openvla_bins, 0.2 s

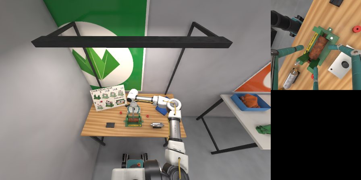R -22 279 1018, -1 84 55, 2 -55 84, 88, tips 0 -50 199, 44 25 199, -44 25 199. Base. Camera 1110, 0 -66 -76

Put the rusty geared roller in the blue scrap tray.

128 141 144 128 128 128 128 128 128 128 128 128 128 128 128 128 128 128 128
